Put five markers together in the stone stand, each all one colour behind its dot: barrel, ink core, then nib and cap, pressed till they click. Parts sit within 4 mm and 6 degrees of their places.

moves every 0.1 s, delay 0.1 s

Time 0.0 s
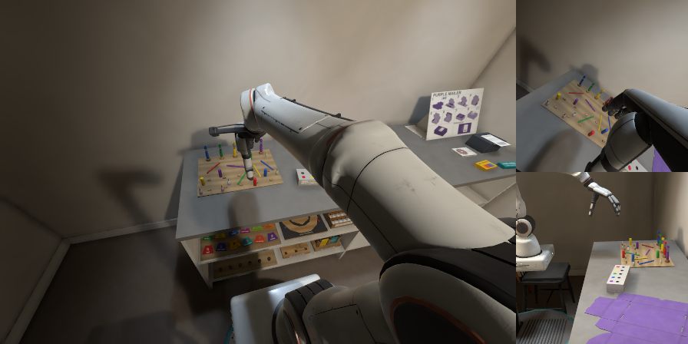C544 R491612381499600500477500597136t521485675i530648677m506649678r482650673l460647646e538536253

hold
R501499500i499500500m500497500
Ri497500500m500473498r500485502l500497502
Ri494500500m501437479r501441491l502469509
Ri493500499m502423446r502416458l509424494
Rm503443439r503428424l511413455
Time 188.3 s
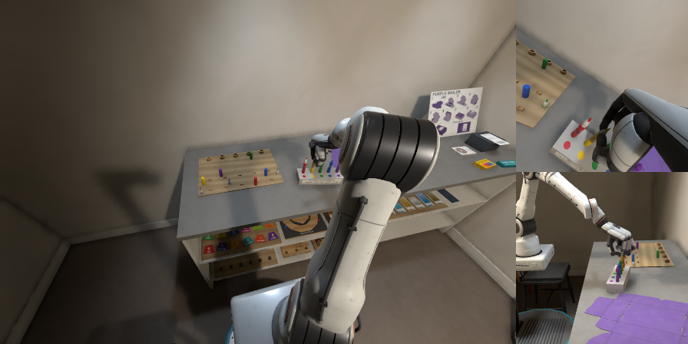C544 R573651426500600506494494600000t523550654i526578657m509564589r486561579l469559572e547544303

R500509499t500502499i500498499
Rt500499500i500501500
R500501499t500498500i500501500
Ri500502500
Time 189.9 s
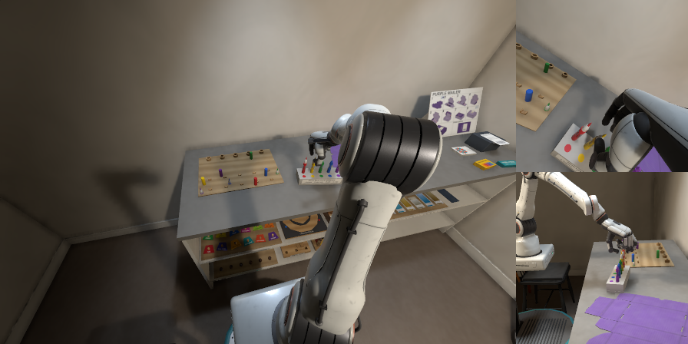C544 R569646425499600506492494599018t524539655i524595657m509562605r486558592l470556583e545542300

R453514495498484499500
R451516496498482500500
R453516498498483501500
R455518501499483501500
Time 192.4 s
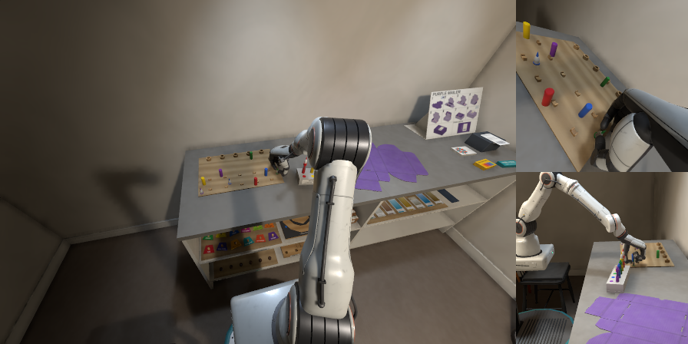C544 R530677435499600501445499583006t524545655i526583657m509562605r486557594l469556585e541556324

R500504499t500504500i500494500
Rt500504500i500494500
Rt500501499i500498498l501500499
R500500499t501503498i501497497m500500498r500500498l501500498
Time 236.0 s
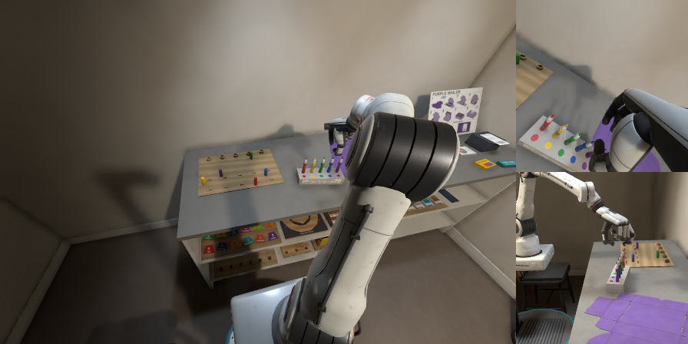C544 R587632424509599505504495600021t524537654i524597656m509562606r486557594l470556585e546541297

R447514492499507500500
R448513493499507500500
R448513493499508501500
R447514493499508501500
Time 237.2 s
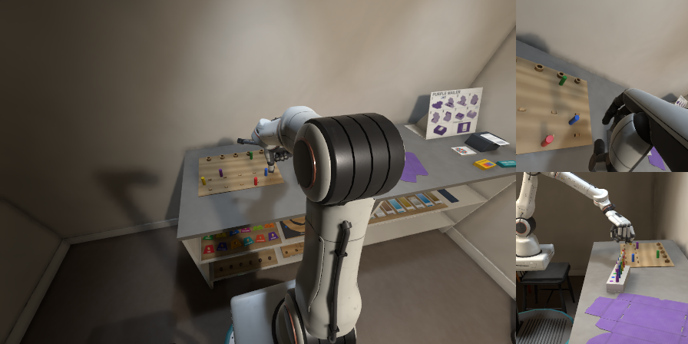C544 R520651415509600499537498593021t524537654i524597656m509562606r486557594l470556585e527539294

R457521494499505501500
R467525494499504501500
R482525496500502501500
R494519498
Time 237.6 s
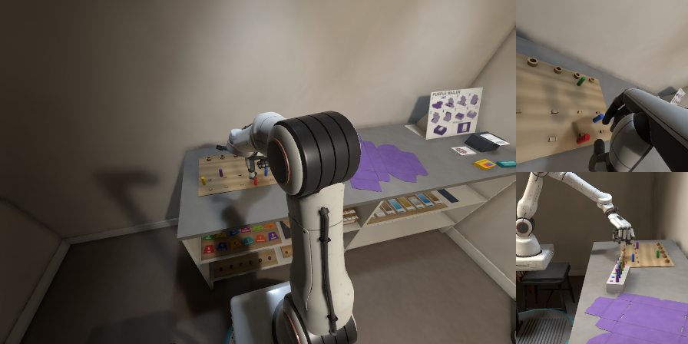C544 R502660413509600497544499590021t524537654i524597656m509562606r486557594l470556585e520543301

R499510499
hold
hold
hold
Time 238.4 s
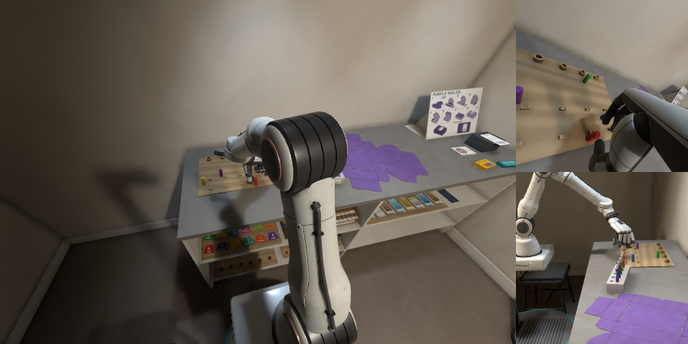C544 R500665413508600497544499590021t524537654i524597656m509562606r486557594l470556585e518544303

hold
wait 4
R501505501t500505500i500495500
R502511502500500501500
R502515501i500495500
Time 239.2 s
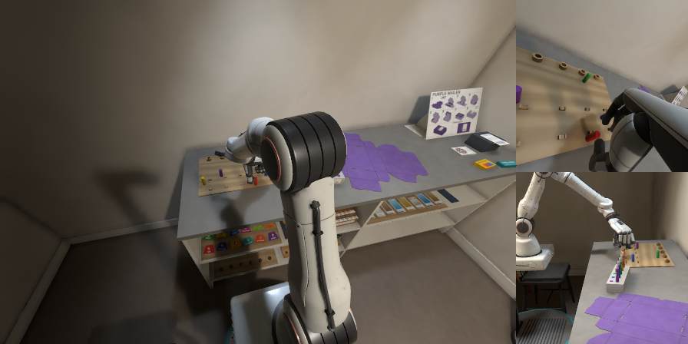C544 R501667413508600497544499590017t524539654i524594657m509562606r486557594l470556585e518544304

R502514500i501495500
R501511499i501495500
R501508499t500501500i500495500
R501504499t500503500i500495500
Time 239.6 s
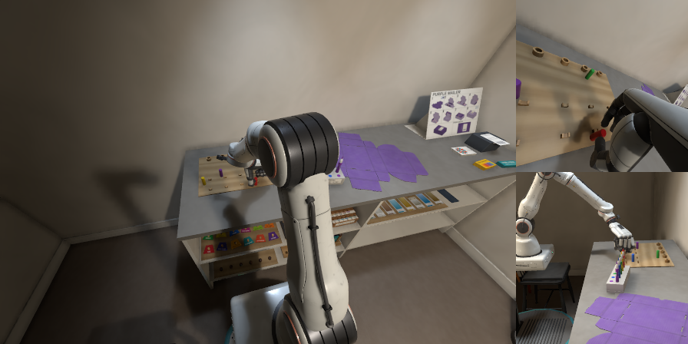C544 R501673414507600497544500590012t524542654i525588657m509562606r486557594l470556585e518546307

Rt500504500i500495500
Ri501495500
Rt501504500i501495500
Ri501495500
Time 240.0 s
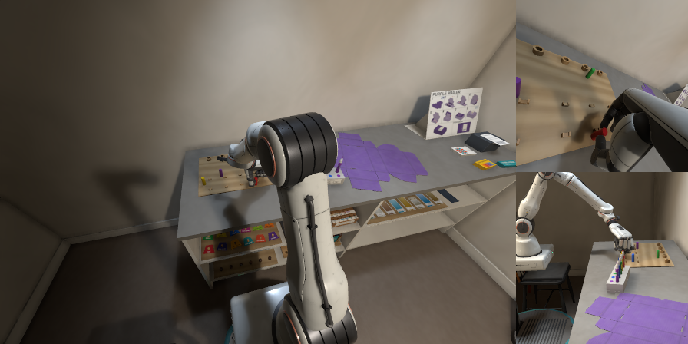C544 R501673414507600497544500590005t524546655i526583657m509562606r486557594l470556585e517546308

Rt500499500i500499499
Rt500501499i500498498m500500499r500500499l500500499
Rt500504498i500496497m500499495r500500496l500500496
R500498499t501506497i501495497l501500496
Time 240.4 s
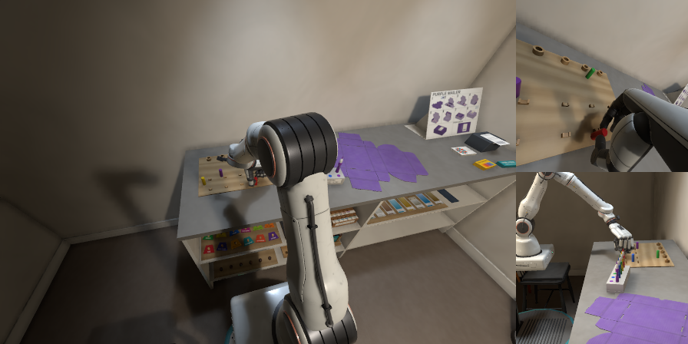C544 R501673414507600497544500590004t524546655i526581656m509562605r486557593l470556584e517546308

R500493499m500500495r500500496l501501496
R501486499t501506498i501494498m500500495r500500496l501501496
R501478499r500500496
R501473500m500500496r500501496l500501497
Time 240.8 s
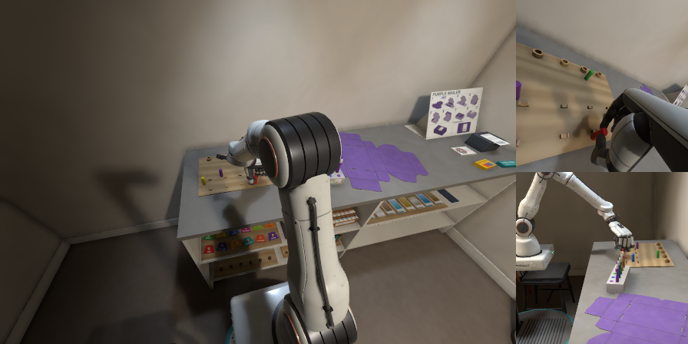C544 R501670414507600497544499590002t525547654i526580656m509562598r486557587l470557579e518545306

R500471500m500500496r500501496l500501497
R501475500
R501484500m500500496r499501496l500501497
hold
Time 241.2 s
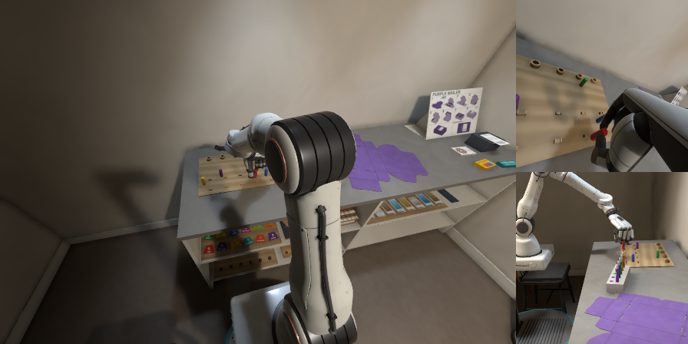C544 R501659414507600497544499590002t525547654i526580657m509562594r487558583l470558575e520543301

R500500499m500501497r499502498l500501498
hold
Rm500502498r500502499l500501499
R501499499
R507496500r500502498
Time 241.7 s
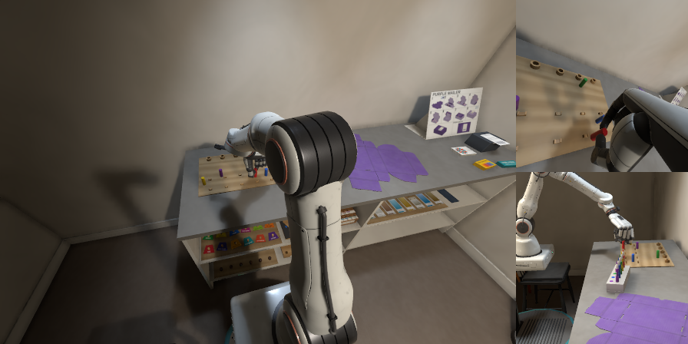C544 R501658414507600497544500590003t525547654i526580657m509563590r486559581l469559573e520543301

R517492502
R529486504
R540481506
R547478508501500500500
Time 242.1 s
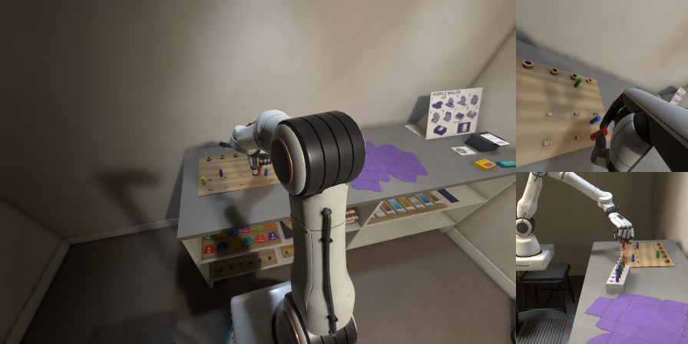C544 R508655415507600497544500590003t525547654i526580657m509564589r486561579l469560572e523542299

R549477508
R549477508501501499500
R549477508502501499500
R548477508
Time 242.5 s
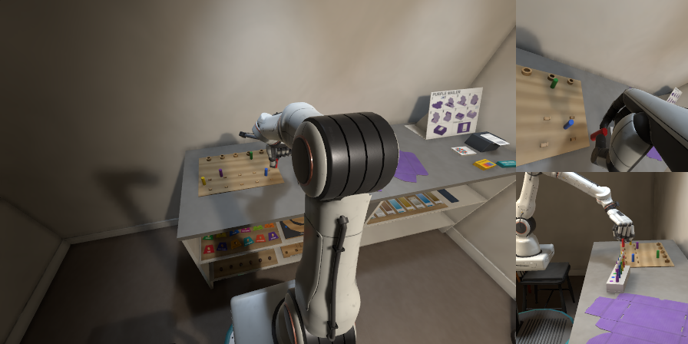C544 R528646419507600498544499590003t525547654i526580657m509564589r486561579l469560572e529540295

R549476508501500499500
R549477509501500499500
R548478508
R542484506501500499500
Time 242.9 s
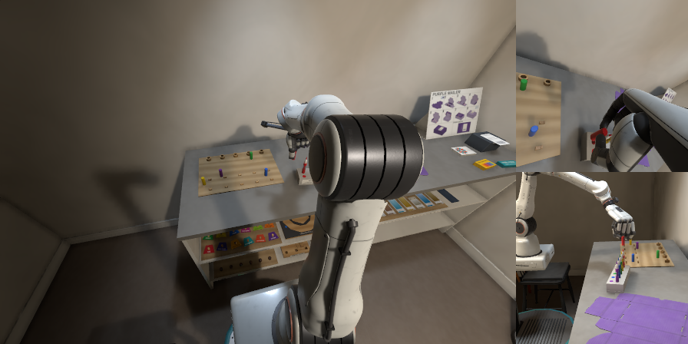C544 R549637423507600499544497590003t525547654i526580657m509564589r486561579l469560572e534539294

R530495504
R516503502
R507503501
R502501500501501499500
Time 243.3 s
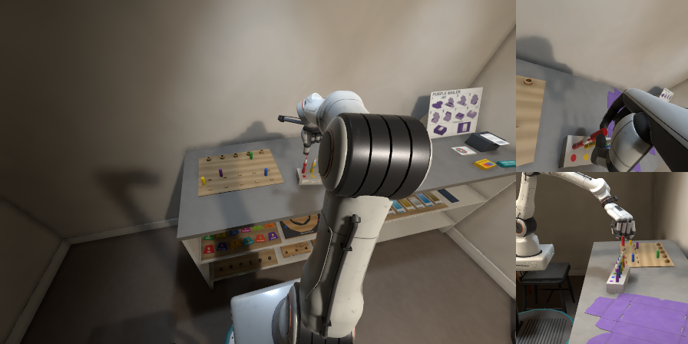C544 R562633425508600500544497590003t525547654i526580657m509564589r486561579l469560572e536540295

hold
hold
hold
hold
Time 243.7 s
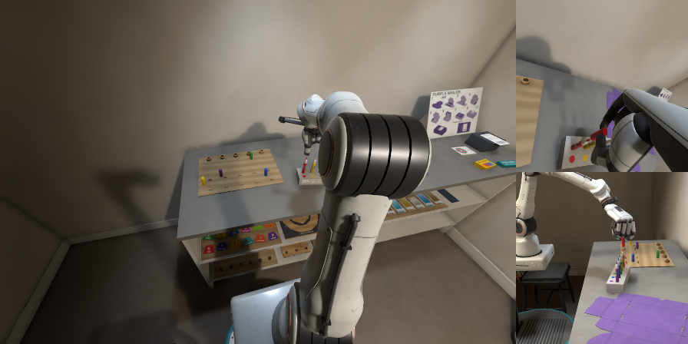C544 R563634425508600500545496589003t525547654i526580657m509564589r486561579l469560572e537540295

hold
R499499499
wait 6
R500502498
R500504497
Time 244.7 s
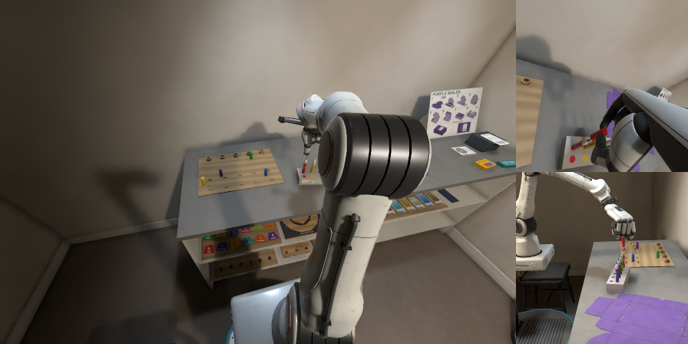C544 R563634425509600500545496589003t525547654i526580657m509564589r486561579l469560572e536540295

R501506497
R501506498
R500508499
R500511499
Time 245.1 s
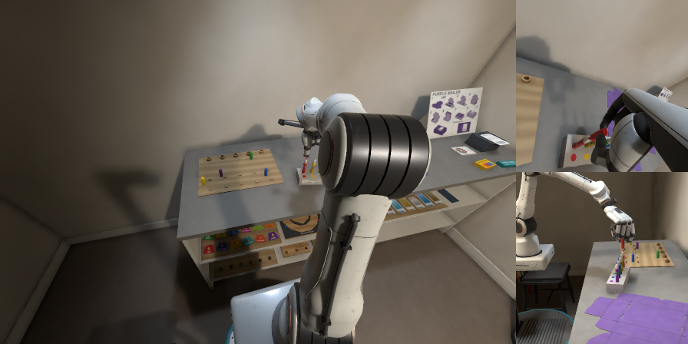C544 R563637425508600500545496589003t525547654i526580657m509564589r486561579l469560572e537540296

R500513499
R500513499
R500511499t499505498
R500509499
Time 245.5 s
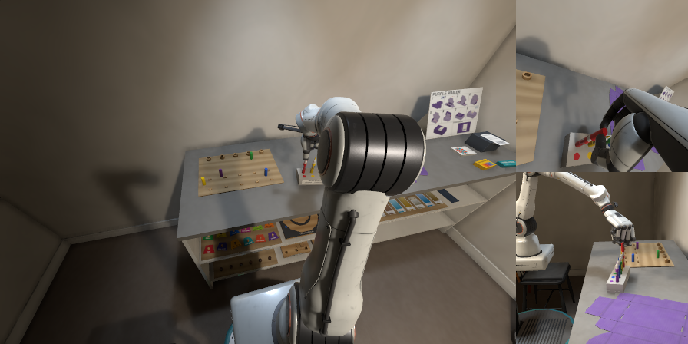C544 R563642425508600500545496589003t525547654i526580657m509564589r486561579l469560572e537540297

R500506499
R500504499
R500501499
hold
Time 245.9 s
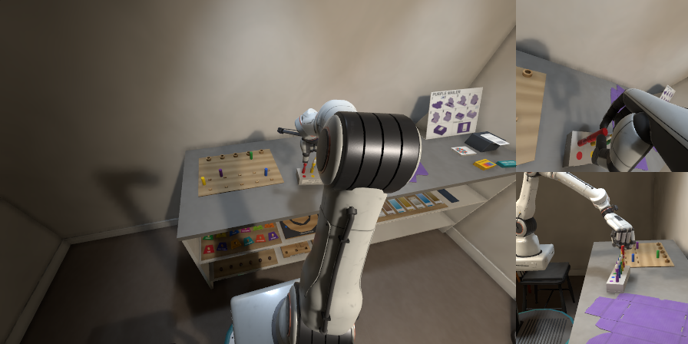C544 R563645425508600500545496589003t523547654i526580657m509564589r486561579l469560572e537541299

hold
Rt501504499i501495498
R500498499t500501499i500498499
Rt500499500i500501500
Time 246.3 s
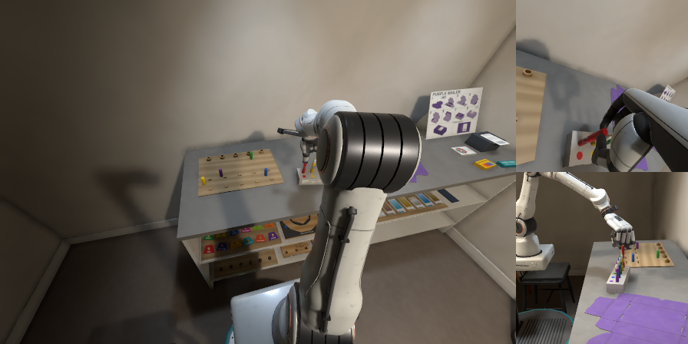C544 R563646425509600500545496589003t523547654i526580657m509564589r486561579l469560572e537541299

R500497499t500499500
R499492499t500498500i500502500
R499487499t500498500i500502500
R499485499t500494500i499508499m500499502r500499502l500499502
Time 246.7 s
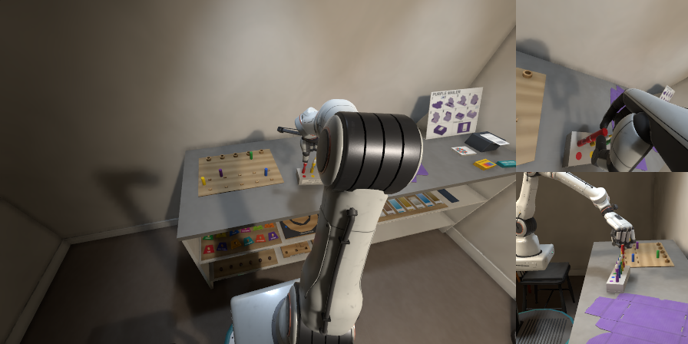C544 R563643425509600501545496589007t523545654i526582657m509564589r486561579l469560572e537541298

R500487500t501495500m500499508l500500504
R503491505t501498501i499506500m500497511r500497509l500498505
R506496509t501502500m500498510r500498506l501497508
R506500510m499500508r500496506l501498505
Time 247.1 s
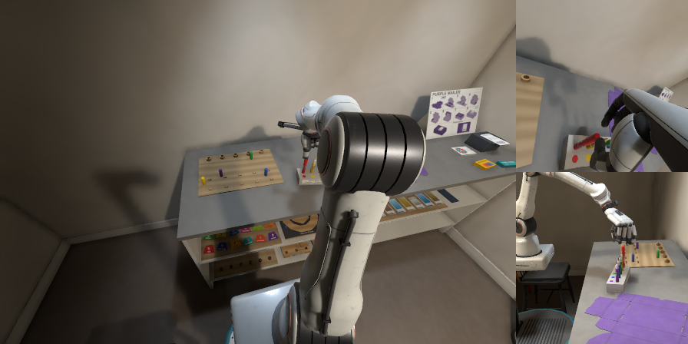C544 R563639426509600500545496589014t524541654i525590656m509561598r486558585l468558577e537540297

R505502509t500501500r500498505
R503503505l501500502
R501505501m500500502r500500503
R500508498r500501502l500500502
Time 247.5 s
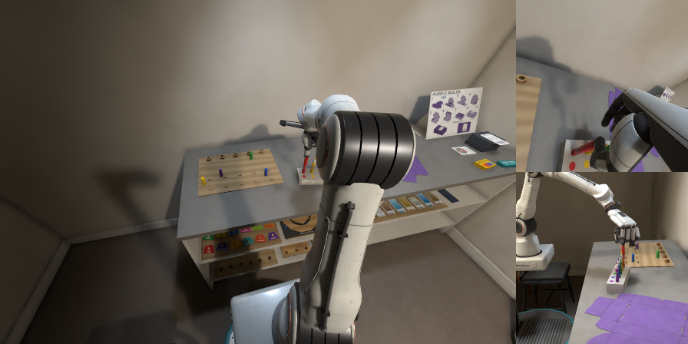C544 R565640430508600500545496589012t524542654i525591657m509562604r486556591l469557582e538542301

R500511497r500501502l500499502
R500513497r500501502
R501516497l501499501
R501518497t501496505
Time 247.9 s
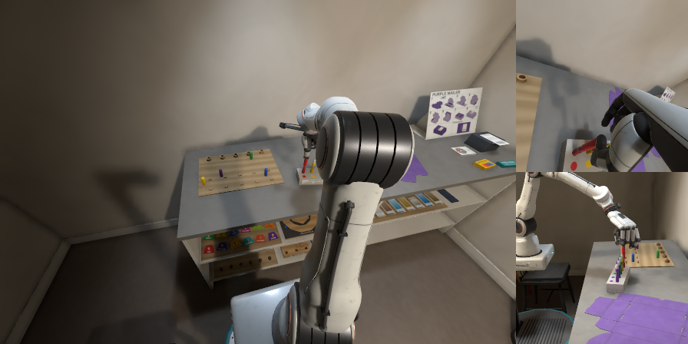C544 R565642430508600501545496589008t524546651i525591657m509561605r486557593l469556584e538542302

R501520496
Rt501493507
R502518497t501491508
R502512498t501489509
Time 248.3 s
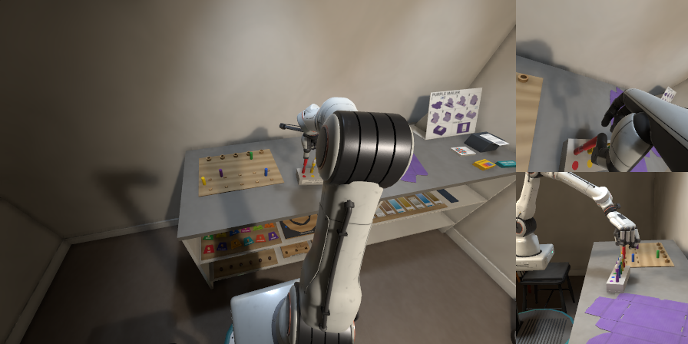C544 R564643430508600501544496589006t524549649i525591657m509561605r486557594l470556584e538542303

R502504499t501488510
R502497500t500488510
R501492499t500489508
R499492494
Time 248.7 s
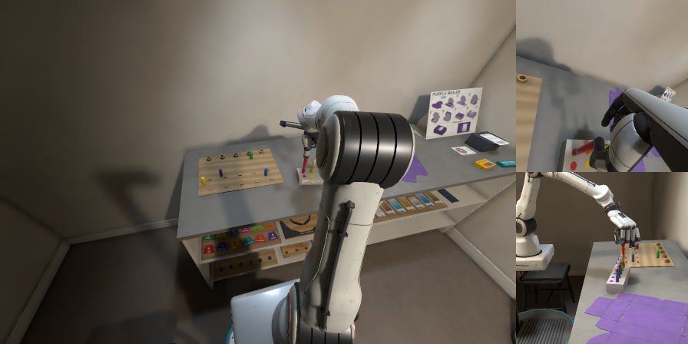C544 R565641430508600500545497589014t525540657i525591657m509561605r486557594l470556584e538542302

R496494490t500496502
R494496487t499500500
R494499488t500506496
R496505492t500507495
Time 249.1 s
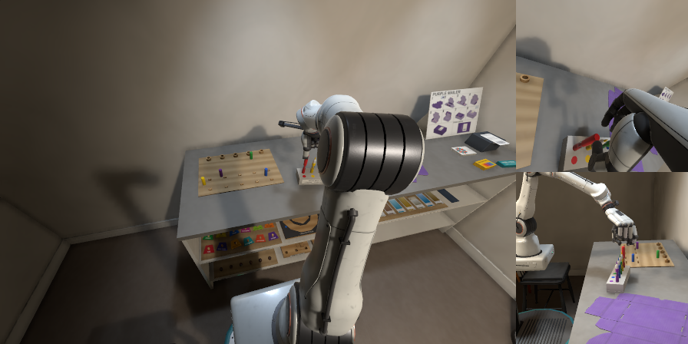C544 R563639426509600500545496589019t524535660i525591657m509561605r486557594l470556584e537540298

R498511496t500506496
R500515498t500503498
R500516499t500502499
R500511499
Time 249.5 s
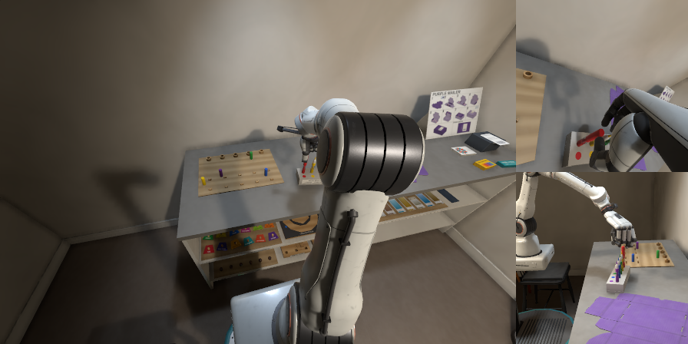C544 R562644424509600500545496589013t525542655i525591657m509561605r486557594l470556584e537540297

hold
hold
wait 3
Rt500504500i501495500
hold
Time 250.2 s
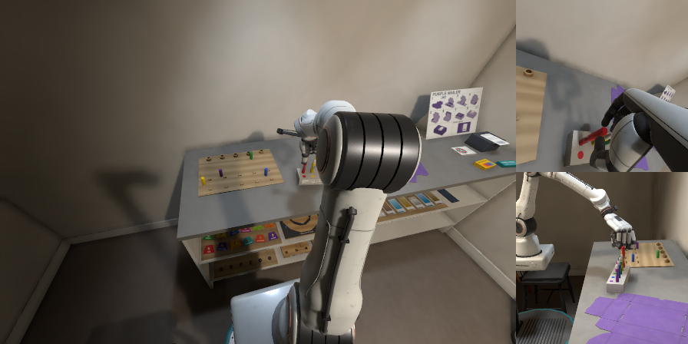C544 R562646424509600500545496589011t525543655i525591657m509561605r486557594l470556584e537541298

Ri501495500
Rt499503500i500494500
hold
Rt500503500i500494500
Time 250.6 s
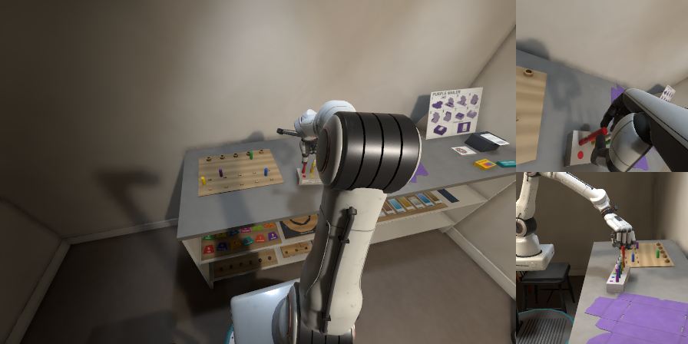C544 R562646424509600500545496589004t524548655i525584657m509561605r486557594l470556584e537541298

Rt500499499i500498499
Rt501502498i501497498m500500498r500500498l500500499
Rt501504497i501495496m500500495r500500496l501500496
Rt501506497r500500496
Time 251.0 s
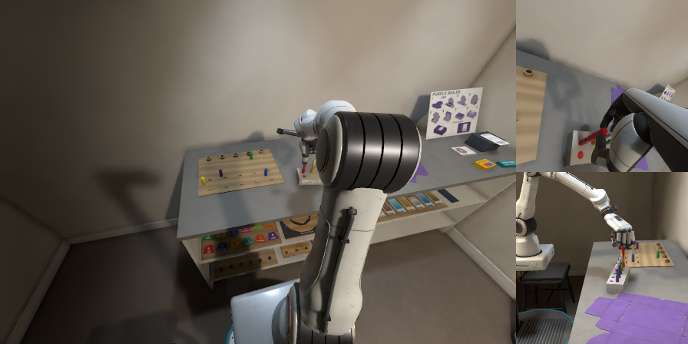C544 R562646424509600500545496589003t524547654i526582657m509561604r486557593l470556584e537541298

R500498499t501506498i501494498m500500495r500500496l501501496
R501495499m500500495r500500496l501501496
R501494500r500500496
R500496499m500500496r500501496l500501497
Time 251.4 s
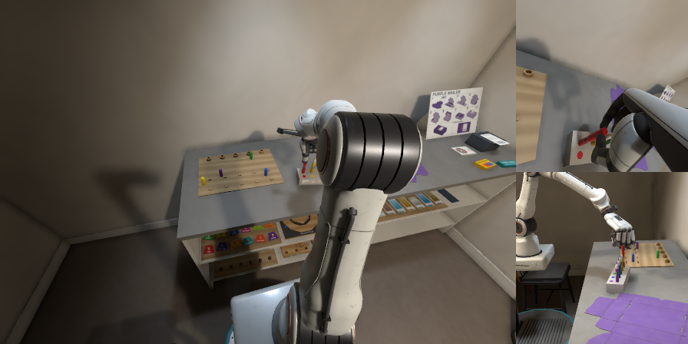C544 R563645424509600500545496589002t525548654i526581657m509562597r486557587l470557578e537541298

Rm500500496r499501496l500501497
R500499499
Rm500501496r499501496l500501497
R500502499t500503499i500497499m500500499r500500499l500500499
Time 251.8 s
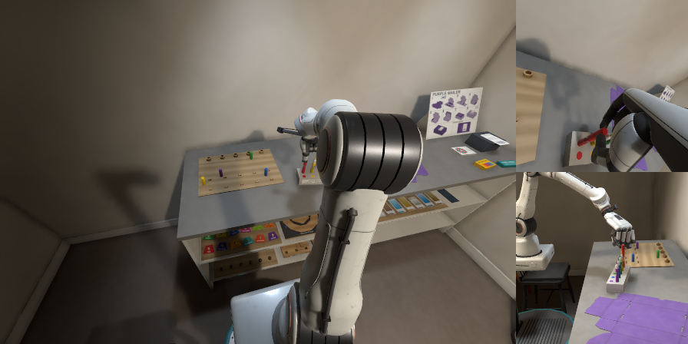C544 R562644425509600500545496589002t525548654i526581657m509562593r486557583l470558575e537541298

R500506499t500499500i500499500m500500502r500500502l500500501
R500507499i500501500
Rt500498500i500502500
Rt500498500i500503500
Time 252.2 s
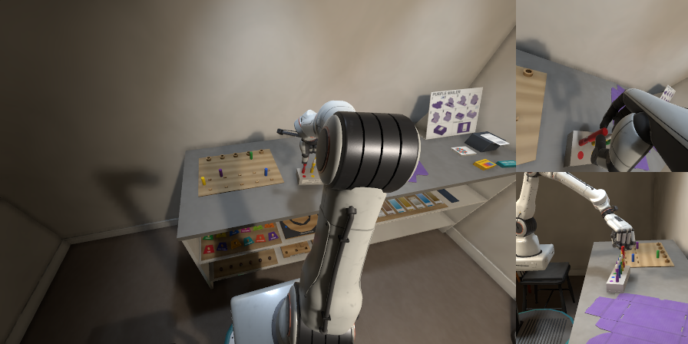C544 R562646425509600500545496589004t524547654i526582657m509562594r486557584l469558576e537541299

Rt500497500i500503500
Rt500493500i499509499m500500504r500500503l500500502
Rt500495500m500500508l500499502
Ri499506500m500500508l501497505
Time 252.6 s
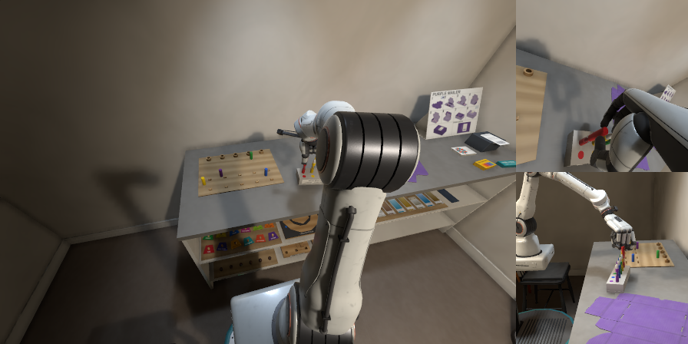C544 R562647425509600500545496589012t524542654i525589656m509562596r486557586l469558577e537541299

Rm500500506r500500503l501497505
R499493499t499497500i499504500m500500504r500500503l501498504
R498482499r500500503l501500503
R486480498500499500500r500500503
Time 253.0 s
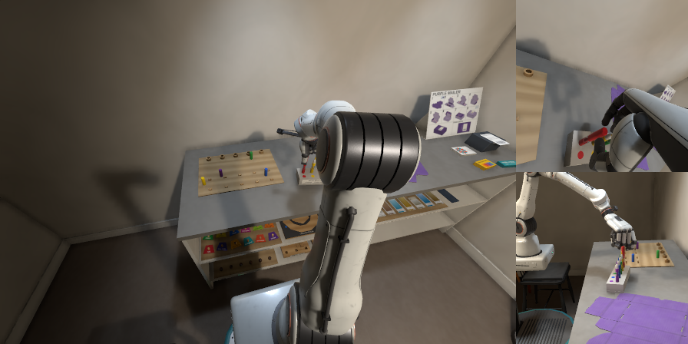C544 R562645424508600500545496589018t524539654i524594656m509561604r486557590l470555582e537541299

R467489496500498500500r500500503l500501502
R453501495500497500500r500500503
R449506495500497500500
R449508495499497500500
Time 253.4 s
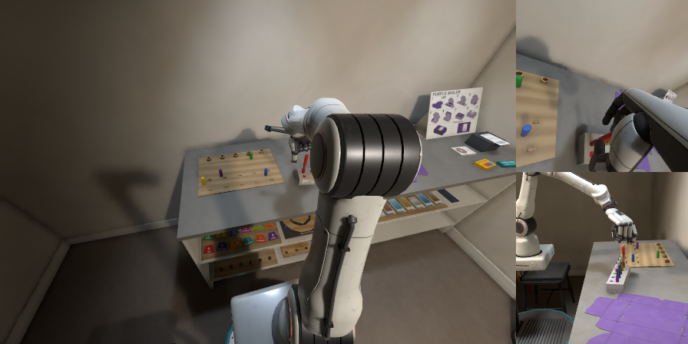C544 R547642423509600501542495591020t523537654i524596656m509561605r486557593l470556584e534539295

R449510494499496500500
R447510494499495501500
R448508495499495501500
R448508495499495501500
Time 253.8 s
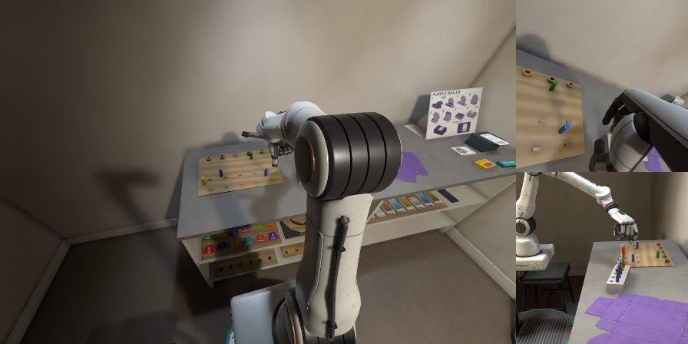C544 R525646421509600500537496593020t523537654i524596656m509561605r486557594l470556584e529540296

R448508495499495501500
R448509495499495501500
R448509495500495501500
R449509494500495501500
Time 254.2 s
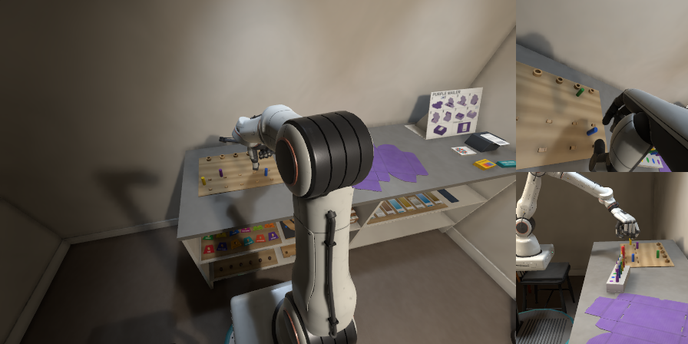C544 R502650420509600500530497595020t523537654i524596656m509561605r486557594l470556584e523541298

R448508495499494501500
R448508495499494501500
R449509495499495501500
R449508495500495501500
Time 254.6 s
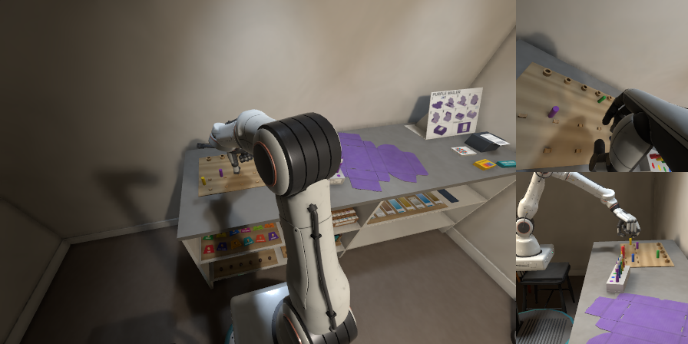C544 R479654418509600500522498597020t523537654i524596656m509561605r486557594l470556584e516544302

R450508495500495501500
R450508495500496501500
R450508495499496501500
R449508495499496501500
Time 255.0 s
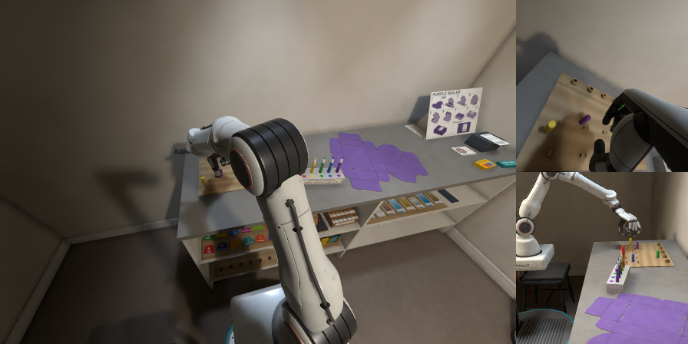C544 R457658416509600500516499599020t523537654i524596656m509561605r486557594l470556584e507549306

R450508495500496501500
R458511496
R473514497
R487512498500499501500
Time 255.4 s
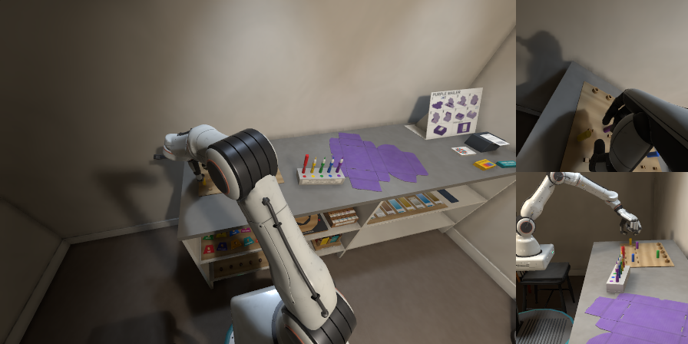C544 R437663414509600500512499599020t523537654i524596656m509561605r486557594l470556584e497555310

R496506499
R500501500
R501499500
hold
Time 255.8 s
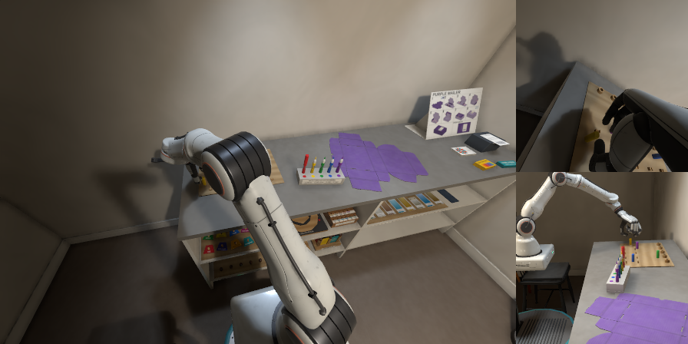C544 R435666414509600499511500599020t523537654i524596656m509561605r486557594l470556584e494558311

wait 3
R502499499
R503498500
R502498500
hold
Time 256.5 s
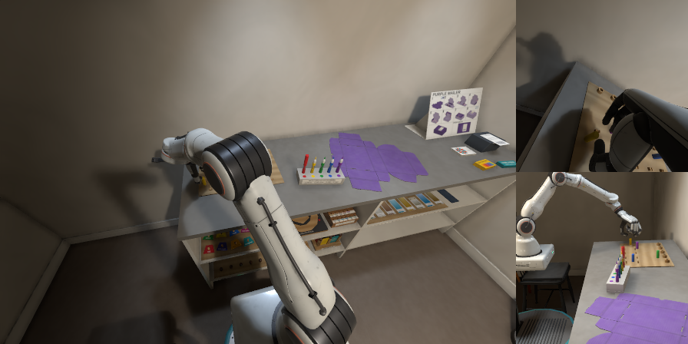C544 R435665414509600500511499599020t523537654i524596656m509561605r486557594l470556584e494558311

hold
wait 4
R501505499t501505500i501495500
R501511500500500501500
R501514500
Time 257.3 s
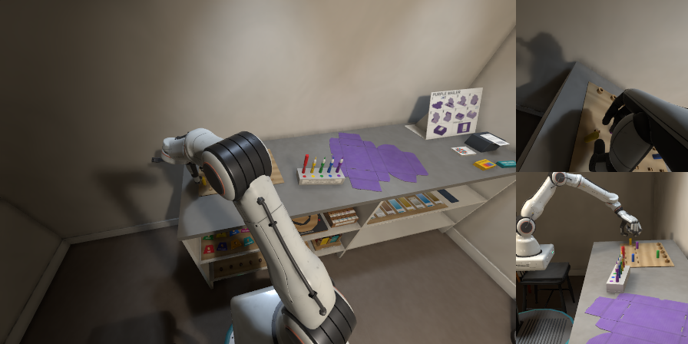C544 R435666414509600500511499599019t524538654i524595656m509561605r486557594l470556584e494558312

R501512500i500495500
R500511499i500495500
R501509499t500501500i500495500
R501503499t500503500i501495500
